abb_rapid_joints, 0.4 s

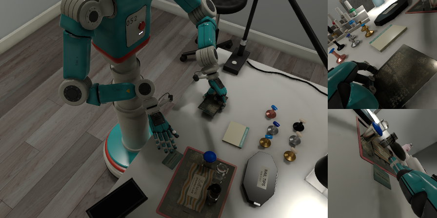R joints 9 33 -37 115 -21 -78 74, 340 -169 760, 24 -12 -96, 86 -43 27, 19, tips 37 69 49, 18 94 64, 3 101 68, -12 96 64, -26 81 56. L joints 41 34 -65 97 18 -50 77, 380 43 755, 3 -38 -92, -100 -5 -1, 33, tips 12 -2 77, 10 -61 78, 4 -29 43, -6 -27 39, -14 -27 35. Torso joints 316. Camera 611 -501 1469, -39 47 -79, 77 64 0
T_ROB_R: MoveAbsJ [9.4,33.3,-37.2,114.6,-21.5,-77.6,73.8], vmax, fine, tool0;
T_ROB_R: g_MoveTo 19.1;
T_ROB_R: Set_thumb [36.6,68.7,49.0];
T_ROB_R: Set_index [17.9,94.4,64.4];
T_ROB_R: Set_middle [2.8,100.9,68.0];
T_ROB_R: Set_ring [-11.5,95.6,64.5];
T_ROB_R: Set_little [-26.1,81.0,55.7];
T_ROB_L: MoveAbsJ [40.9,34.1,-65.0,97.2,17.8,-49.9,76.8], vmax, fine, tool0;
T_ROB_L: g_MoveTo 32.6;
T_ROB_L: Set_thumb [12.3,-2.3,76.8];
T_ROB_L: Set_index [9.9,-60.5,77.8];
T_ROB_L: Set_middle [3.8,-29.0,43.5];
T_ROB_L: Set_ring [-6.5,-27.3,38.9];
T_ROB_L: Set_little [-13.9,-26.7,35.5];
Set_torso [315.8];

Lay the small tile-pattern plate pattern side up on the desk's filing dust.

T_ROB_R: MoveAbsJ [8.9,30.7,-38.4,102.7,-28.0,-67.6,79.9], vmax, fine, tool0;
T_ROB_R: g_MoveTo 19.0;
T_ROB_R: Set_thumb [36.3,69.1,48.7];
T_ROB_R: Set_index [17.9,94.5,64.3];
T_ROB_R: Set_middle [2.8,102.5,65.4];
T_ROB_R: Set_ring [-11.3,95.3,64.6];
T_ROB_R: Set_little [-26.1,81.0,56.7];
T_ROB_L: MoveAbsJ [40.6,40.6,-63.0,107.8,19.5,-54.4,77.4], vmax, fine, tool0;
T_ROB_L: g_MoveTo 48.9;
T_ROB_L: Set_thumb [10.0,9.0,80.1];
T_ROB_L: Set_index [10.7,-69.2,80.7];
T_ROB_L: Set_middle [3.8,-28.9,48.5];
T_ROB_L: Set_ring [-6.5,-27.3,39.9];
T_ROB_L: Set_little [-14.1,-25.4,38.4];
